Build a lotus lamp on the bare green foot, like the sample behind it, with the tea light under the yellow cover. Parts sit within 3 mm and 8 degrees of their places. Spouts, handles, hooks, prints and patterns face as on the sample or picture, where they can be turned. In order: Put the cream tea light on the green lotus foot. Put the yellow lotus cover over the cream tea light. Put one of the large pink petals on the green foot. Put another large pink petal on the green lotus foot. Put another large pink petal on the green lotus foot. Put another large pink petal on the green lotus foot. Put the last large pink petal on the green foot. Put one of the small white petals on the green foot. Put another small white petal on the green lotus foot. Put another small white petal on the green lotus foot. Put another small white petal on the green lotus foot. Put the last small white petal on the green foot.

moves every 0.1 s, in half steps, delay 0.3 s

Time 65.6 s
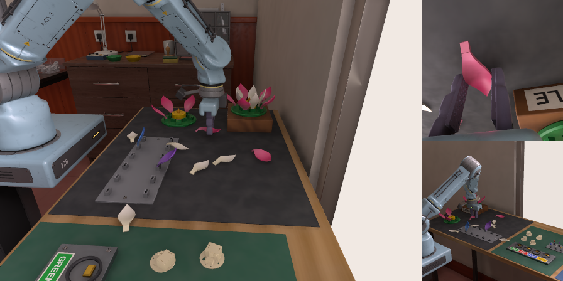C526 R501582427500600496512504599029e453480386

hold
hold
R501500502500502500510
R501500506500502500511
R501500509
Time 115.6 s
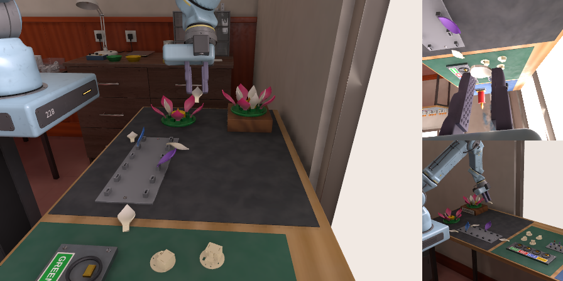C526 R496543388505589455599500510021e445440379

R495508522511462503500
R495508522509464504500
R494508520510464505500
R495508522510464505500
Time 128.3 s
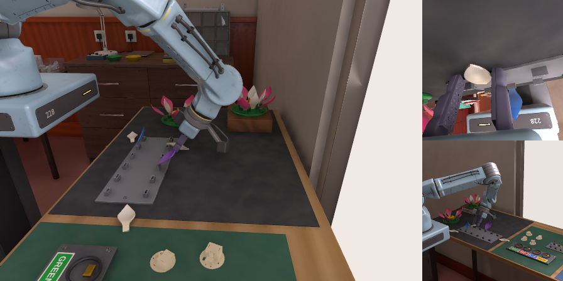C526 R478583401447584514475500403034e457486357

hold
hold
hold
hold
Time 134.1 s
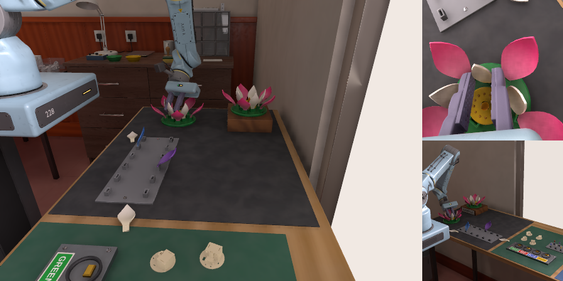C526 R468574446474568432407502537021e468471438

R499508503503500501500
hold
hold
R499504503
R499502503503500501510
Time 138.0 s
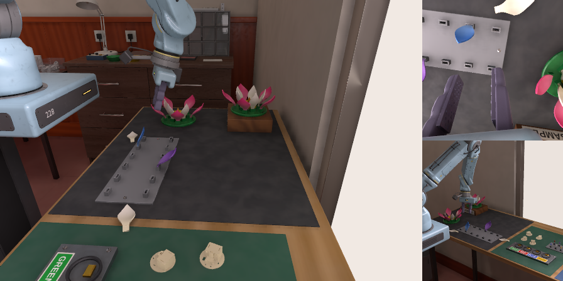C526 R465558414474596493477501597036e449443382

R502504454499534479500e472480482
R501504457497532480500
R503504456497532480500
R502504454497534480500
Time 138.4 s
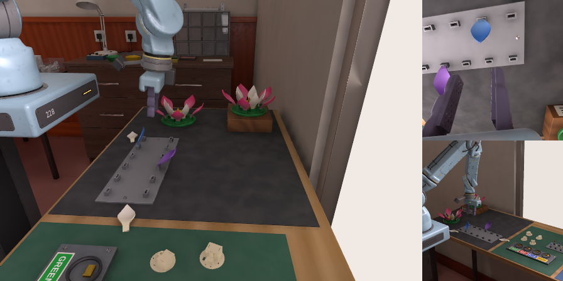C526 R466559404487599499502501600036e442439376

R504506453496534482500
R504506460495528484500
R503504467494522487500
R500504469495522489500e507492531
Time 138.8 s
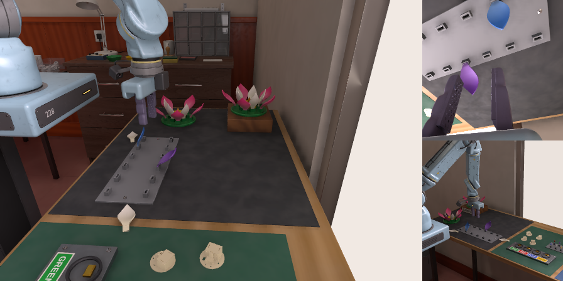C526 R466560394501600499527501596036e438434376

R501506471495522489500e501500506
R501506471494522490500e493508474
R501506471494520490500e487514449
R501508464493524488500e484518437
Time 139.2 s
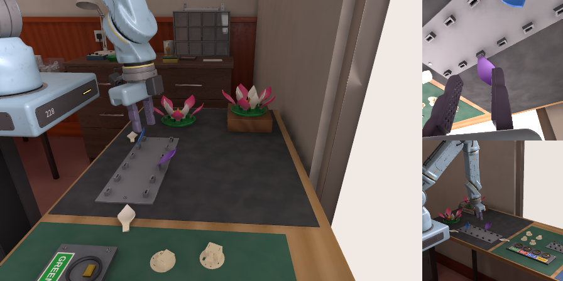C526 R466561387510599495544501590036e439432383

R501510457491530485500
R501512452488532484500
R501514452488532484500
R501514452486534485500
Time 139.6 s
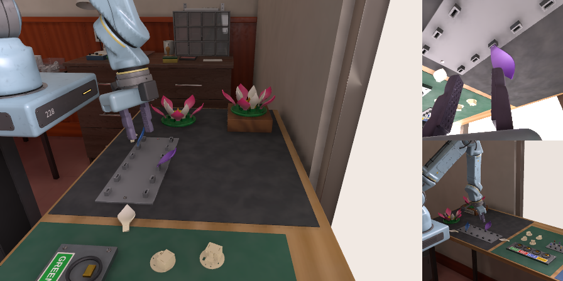C526 R467563380516598487559501581036e437434374

R500516451485534488500
R498518452485534488500
R497518450484534489500
R496520448482534490500
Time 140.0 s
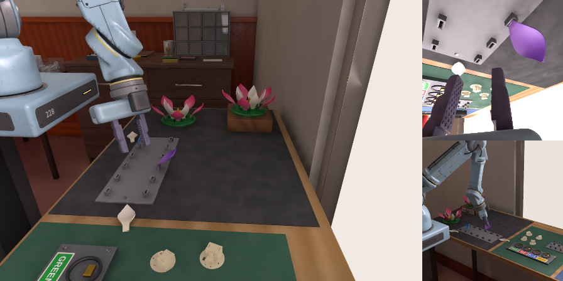C526 R467566370522594473577500564036e435441363

R497522450483532492500
R498520454483530492500
R497518457484528493500
R497516469488522496500
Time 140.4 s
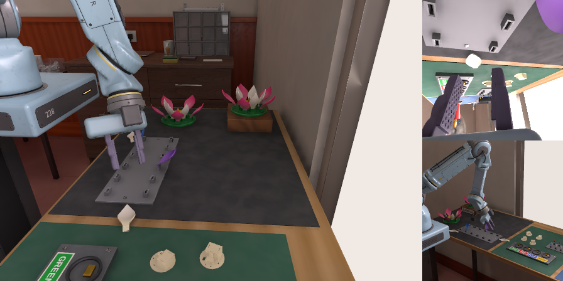C526 R466570359520588456591500542036e438448358

R499510479492514498500
R498504489496508500500
hold
hold
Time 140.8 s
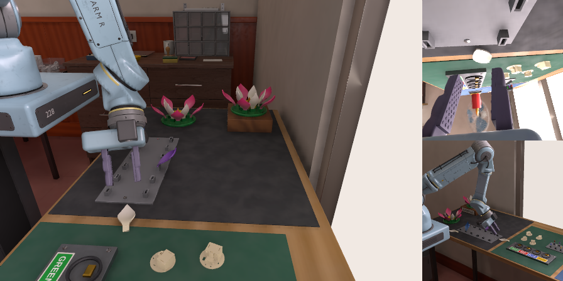C526 R466574351515582444597500525036e442455356

hold
R503504493
R505510485
R507518470499498498500
R511524460e500520486
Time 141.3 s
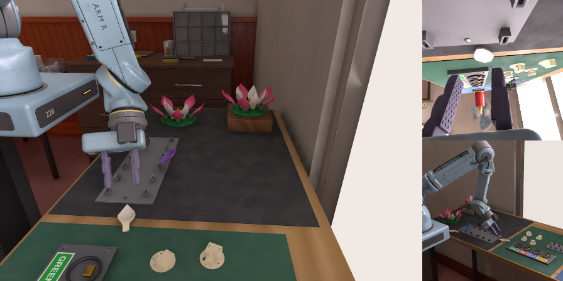C526 R466574350513581443597500522036e443456356

R512528462498498501500e503524486
R509530473e505528485
R503524486500498500500e504524488
R501518494e506516494
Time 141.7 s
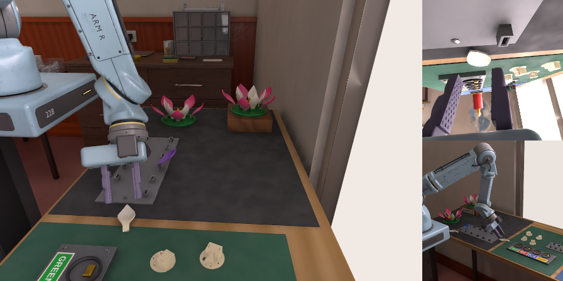C526 R467578343514581443597500523036e442459354

hold
hold
hold
R500500500500500500477
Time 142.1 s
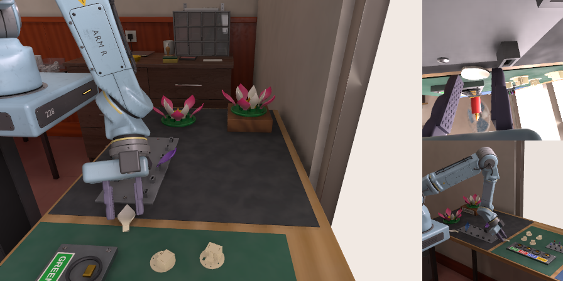C526 R468583340514581443597500524036e444464351

hold
hold
hold
hold
hold
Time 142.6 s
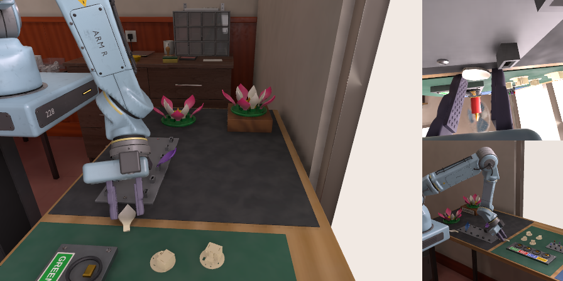C526 R468583340514581443597500524028e444464351

hold
hold
R501490502
R500476507503502501500
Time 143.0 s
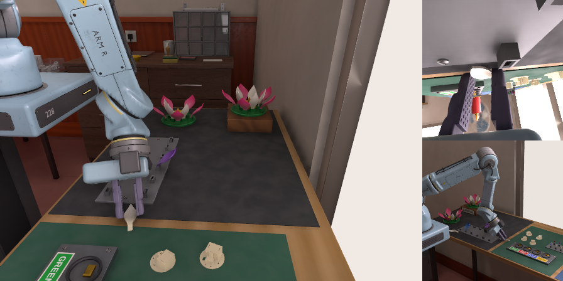C526 R468583340514581443597500524021e444464351

R500460523508508502500
R500452542514516503500
R506442562518524503500
R506438574523526502500
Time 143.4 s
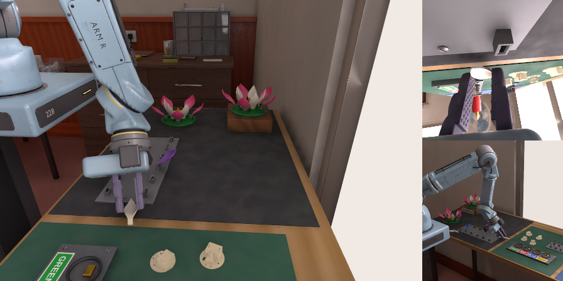C526 R468580341513582444597500523021e443461352

R505438580525528503500
R506442581527528502500
R507452580528528499500
R507458580527528498500
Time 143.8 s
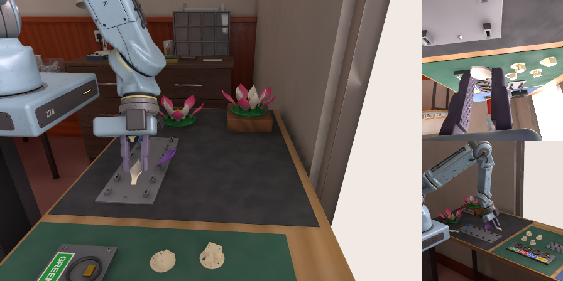C526 R469567355503589454600500506021e439449358

R507468580526528496500
R510474581526528496500e488496491
R510480581526530496500e490502487
R509484579526530493500e495504492
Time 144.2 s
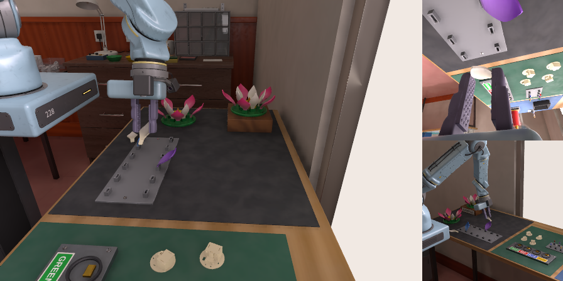C526 R471556372496596472599500485021e434441361

R510488581524528490500e499504494
R510490581524528490500
R511496578524528490500
R510498576523528488500
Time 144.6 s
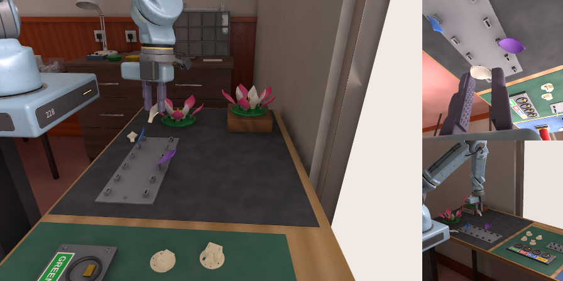C526 R473552390497600491593500464021e432440360

R507498561517522489500
R502502546513514494500e513478544
R503502536510512494500e516448594
R508498532507512493500e512444603
